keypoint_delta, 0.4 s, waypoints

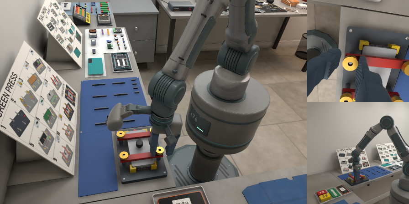R 46 598 472, -5 100 0, -100 -5 -6, 33. Base. Camera 657, 4 64 77, 100 -6 0

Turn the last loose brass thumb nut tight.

R502500492485500532525501455 B500500500
